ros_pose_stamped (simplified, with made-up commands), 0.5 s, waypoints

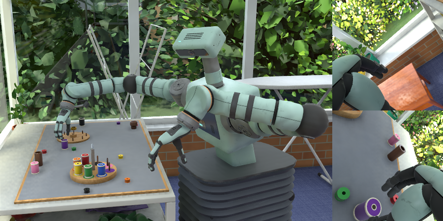R 607 -437 75, 0 0 -100, 71 70 0, 43, tips 13 11 104, 20 68 106, 5 67 105. L 452 359 212, 0 0 -100, -100 0 0, 81, tips 13 10 103, 18 -89 104, 3 -90 105. Base. Camera 871 1299 634, -39 -89 -25, -92 40 0
right_pose: {position: {x: 0.6065, y: -0.4371, z: 0.0747}, orientation: {x: -0.384, y: -0.923, z: 0.001, w: 0.000}}
right_gripper: {position: 0.0433}
right_thumb: {thumb_x: 0.0127, thumb_y: 0.0115, thumb_z: 0.1044}
right_index: {index_x: 0.0200, index_y: 0.0676, index_z: 0.1057}
right_middle: {middle_x: 0.0053, middle_y: 0.0671, middle_z: 0.1051}
left_pose: {position: {x: 0.4521, y: 0.3587, z: 0.2123}, orientation: {x: -0.707, y: 0.707, z: 0.001, w: 0.001}}
left_gripper: {position: 0.0806}
left_thumb: {thumb_x: 0.0127, thumb_y: 0.0103, thumb_z: 0.1033}
left_index: {index_x: 0.0178, index_y: -0.0890, index_z: 0.1043}
left_middle: {middle_x: 0.0034, middle_y: -0.0895, middle_z: 0.1053}
base: {forward: 0.0000, left: 0.0000, turn_left: 0.000}

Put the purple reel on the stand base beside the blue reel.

right_pose: {position: {x: 0.6070, y: -0.4376, z: 0.0459}, orientation: {x: -0.384, y: -0.923, z: 0.000, w: -0.002}}
right_gripper: {position: 0.0315}
right_thumb: {thumb_x: 0.0127, thumb_y: 0.0175, thumb_z: 0.1044}
right_index: {index_x: 0.0200, index_y: 0.0608, index_z: 0.1057}
right_middle: {middle_x: 0.0053, middle_y: 0.0610, middle_z: 0.1051}
left_pose: {position: {x: 0.4522, y: 0.3584, z: 0.2124}, orientation: {x: -0.707, y: 0.707, z: 0.001, w: 0.000}}
